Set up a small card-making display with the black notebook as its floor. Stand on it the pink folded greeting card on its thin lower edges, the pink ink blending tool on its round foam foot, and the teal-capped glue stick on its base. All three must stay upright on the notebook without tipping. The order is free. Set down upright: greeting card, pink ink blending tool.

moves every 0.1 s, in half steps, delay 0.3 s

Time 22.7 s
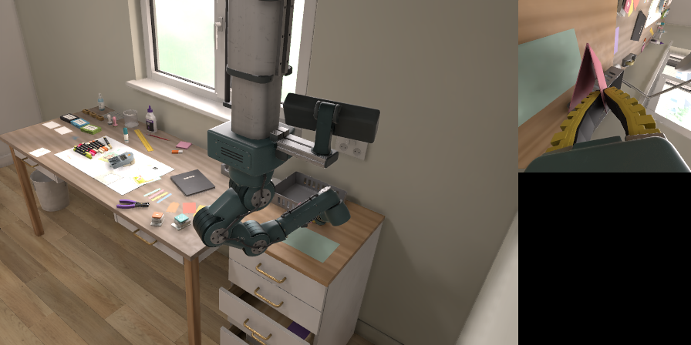C531 R553732570465554576434427521000e505707496

B429500500
B427500500
B426500500
B425499500
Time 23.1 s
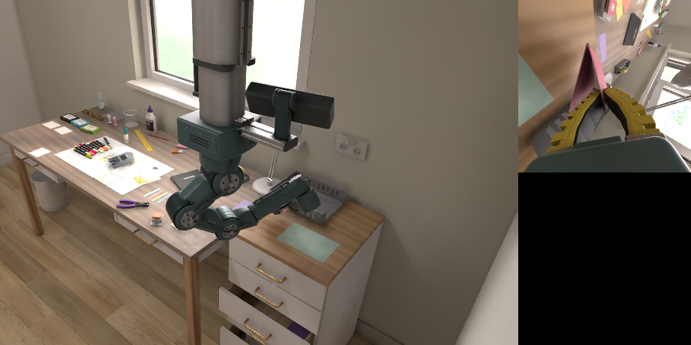C531 R530732588465554577435427521000e483707513

B424499500
B424500499
R500500502 B424500499
B425500500
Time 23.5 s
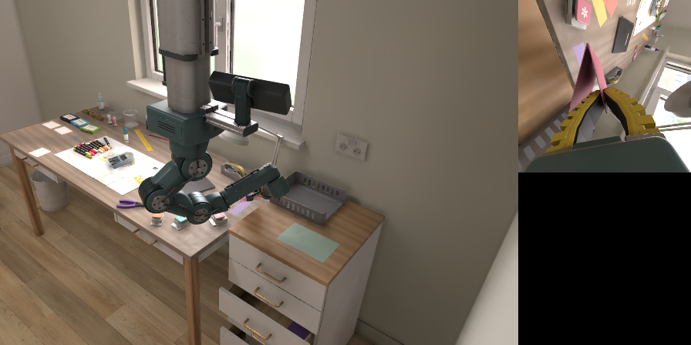C531 R505732607465554577434427521000e457707533

B425500500
B426499500
B427499499
B428500499
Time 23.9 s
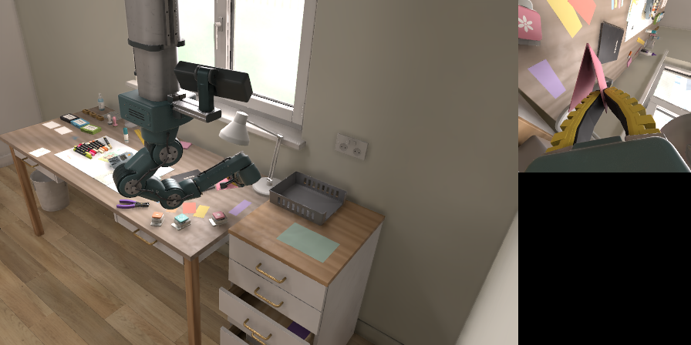C531 R479732628465554577435427521000e431707553

B430500500
B432500500
B434500500
B437499500
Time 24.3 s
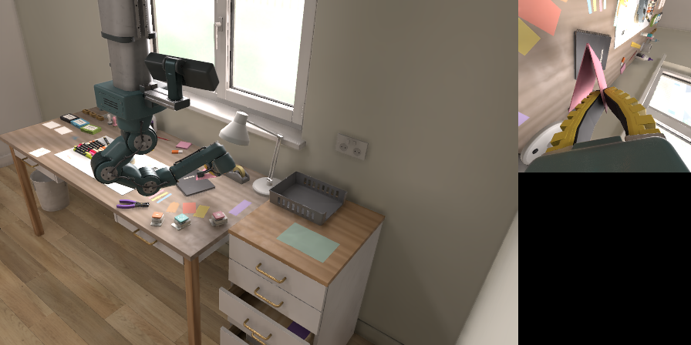C531 R454732647465554577435427521000e406707572

B440499500
B443500499
B446500499
B450500500
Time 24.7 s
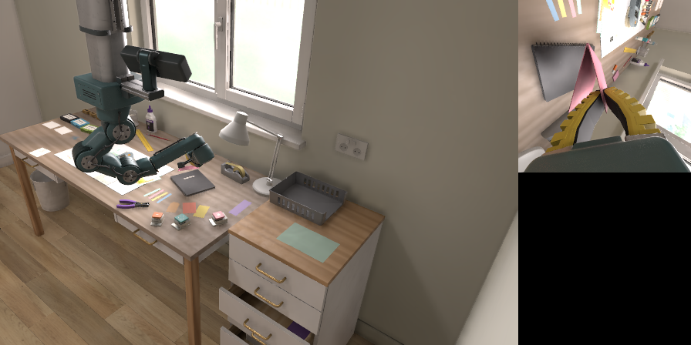C531 R432732664465554577435427521000e384707590

B454500500
B457499500
B461499500
B466500500
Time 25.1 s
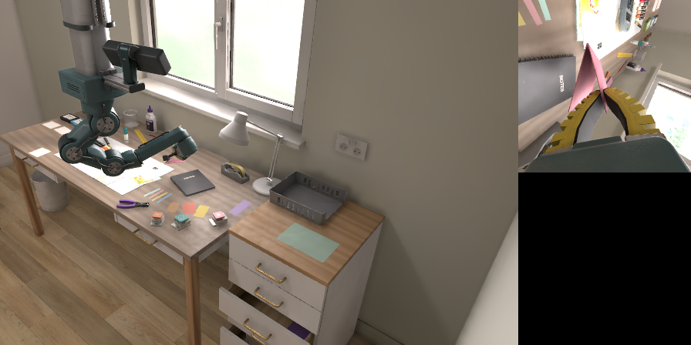C531 R414732678465554577435427521000e365707604

B471500500
B475500500
B479500500
B484500500
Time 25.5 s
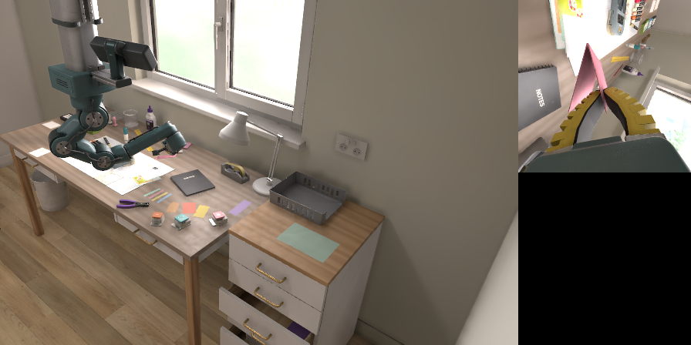C531 R401732688465554577435428522000e352707615

B489500500
B494500500
hold
hold
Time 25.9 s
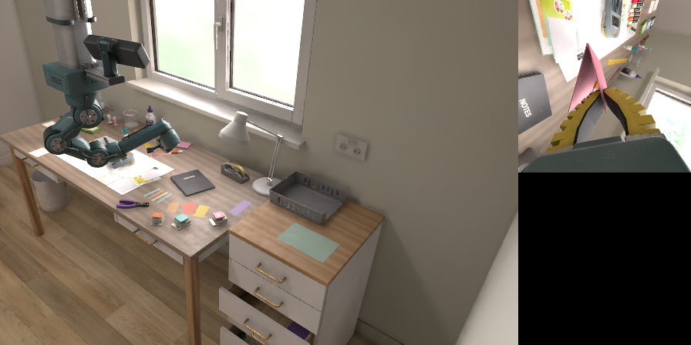C531 R395732693465554577435427522000e345707620

R506500500500496492500
R514500500498492482500
R522500500497486470500
R528500501495480462500
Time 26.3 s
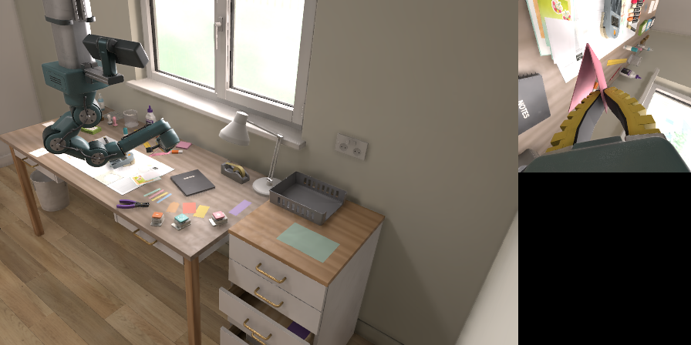C531 R394732693465554577435428522000e343707621

R532502499493476456500
R534502497493474454500
R534504495493470456500
R534504493491470458500
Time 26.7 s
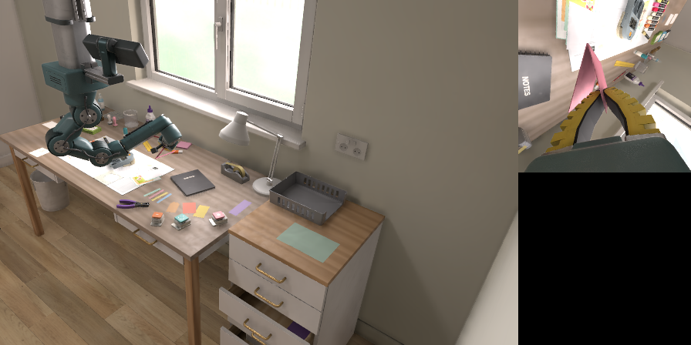C531 R399732693470564571417446514000e346707623

R534504491489470458500
R530504489489468458500
R530504489489466460500
R530506487489464460500
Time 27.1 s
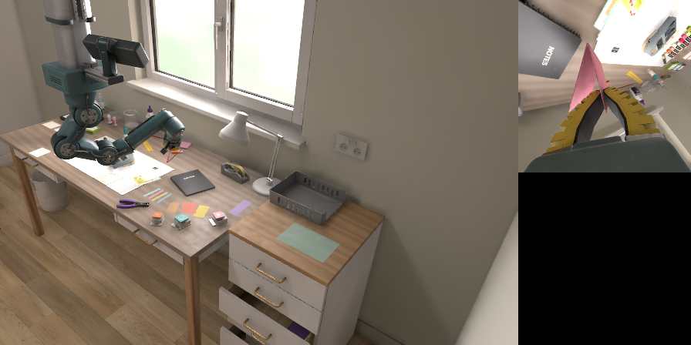C531 R407733692478576562403476496000e351708627

R530506485487464462500
R528506485485464464500
R528506485485462464500
R528508483485462466500
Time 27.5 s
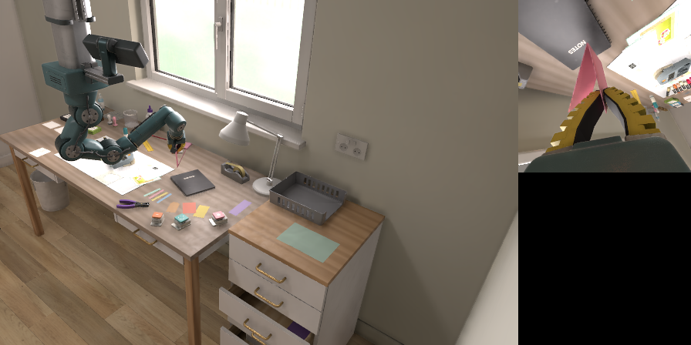C531 R414734689488585551404504471000e355708630

R526508481483462468500
R524506481481460468500
R524506479481460470500
R524506479481460472500
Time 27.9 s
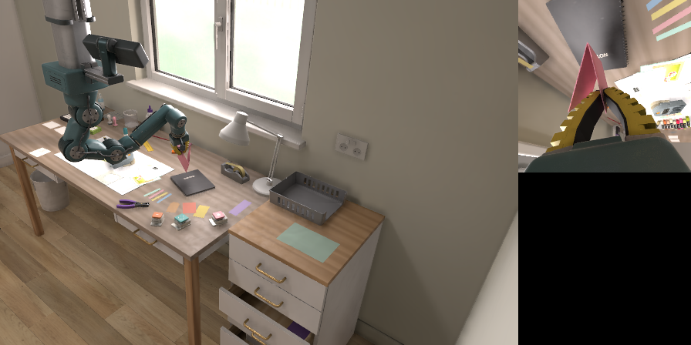C531 R420735686499592539420523444000e357709632

R522508478479460472500
R520508478477458473500
R521508476477458475500
R521508476477458475500
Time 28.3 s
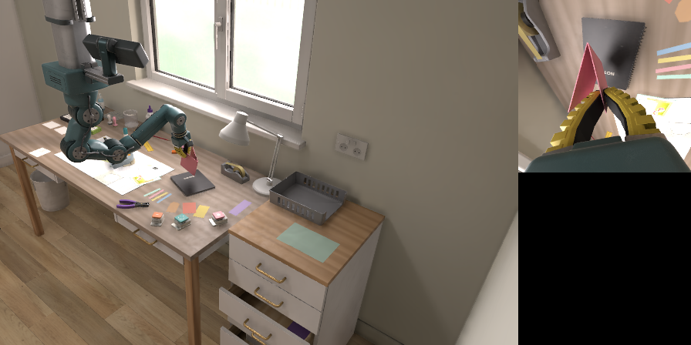C531 R425737681509596527447528420000e358710634

R519508476474458477500
R517508476472460477500
R516508478474462479500
R512508480476466483500
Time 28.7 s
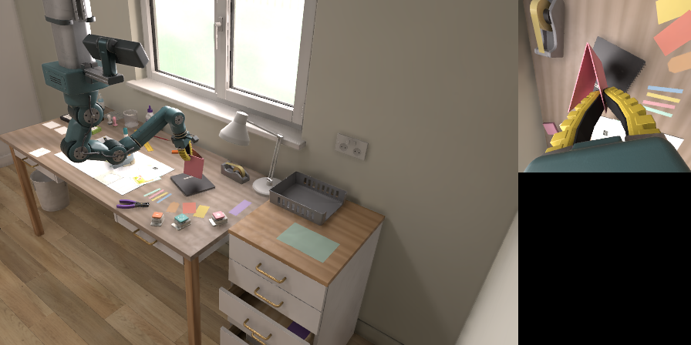C531 R429738676521597515479519404000e357711634

R510506486482474488500
R506504490486482492500
R502502494
hold
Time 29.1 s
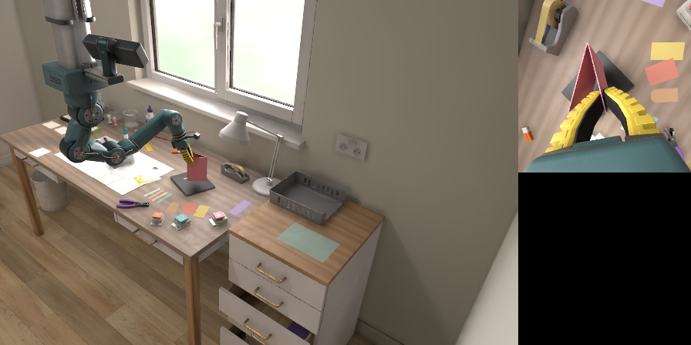C531 R433740672531595505508502400000e355712634

R500500500500500500500
hold
R500502500
R498514502502500502500
R496526504
R498528502
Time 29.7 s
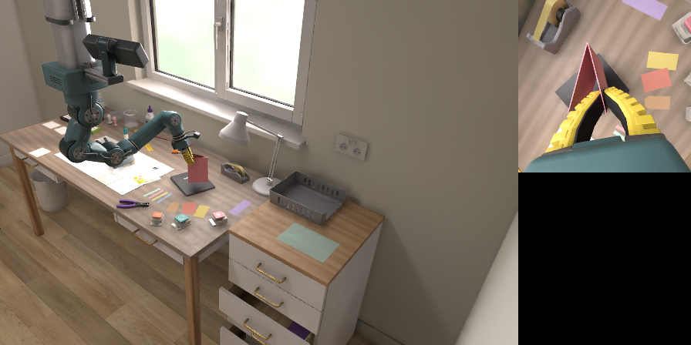C531 R433740671534594502513498401000e355713633

R500524502502498500500
R500522502
R500518500
R500512500
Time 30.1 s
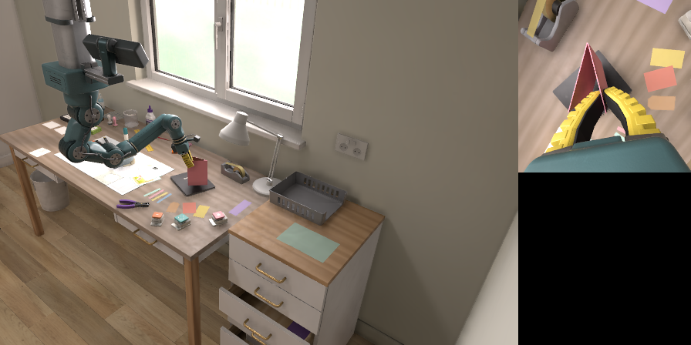C531 R433745671533594503514498401000e354714632

hold
hold
R498508498498500500515
hold
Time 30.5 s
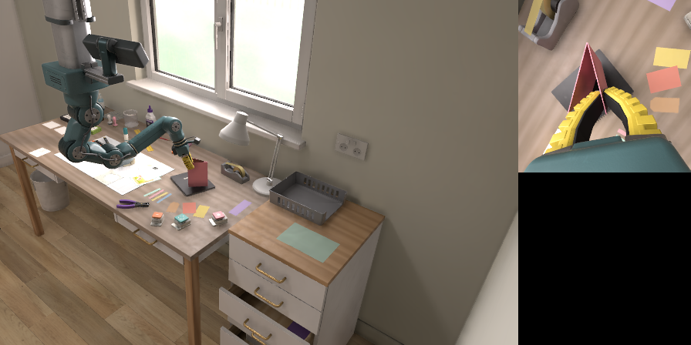C531 R433748672533594504514499401000e353715632

hold
hold
hold
hold
